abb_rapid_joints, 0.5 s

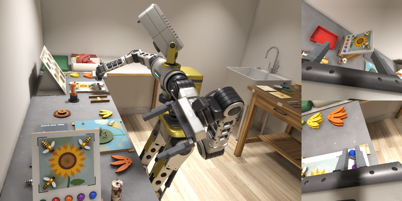R joints 72 81 -97 82 33 -72 -72, 388 -696 58, 8 -80 -59, -100 -10 0, 18. L joints -8 65 80 90 -94 103 1, 300 618 351, 85 -10 -51, 14 -90 41, 110. Torso joints 432. Base. Camera 467 1085 660, -27 -88 -39, -96 25 12
T_ROB_R: MoveAbsJ [71.7,81.3,-96.8,82.2,32.9,-72.1,-71.7], vmax, fine, tool0;
T_ROB_R: g_MoveTo 18.4;
T_ROB_L: MoveAbsJ [-8.3,65.1,80.2,89.9,-94.2,103.0,1.2], vmax, fine, tool0;
T_ROB_L: g_MoveTo 110.0;
Set_torso [431.9];
Set_base [0.0,0.0,0.0];

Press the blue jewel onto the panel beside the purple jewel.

T_ROB_R: MoveAbsJ [69.0,79.1,-97.9,79.5,32.2,-69.7,-68.5], vmax, fine, tool0;
T_ROB_R: g_MoveTo 33.5;
T_ROB_L: MoveAbsJ [-8.3,65.2,80.2,89.9,-94.2,103.0,1.2], vmax, fine, tool0;
Set_base [0.1,0.0,0.0];
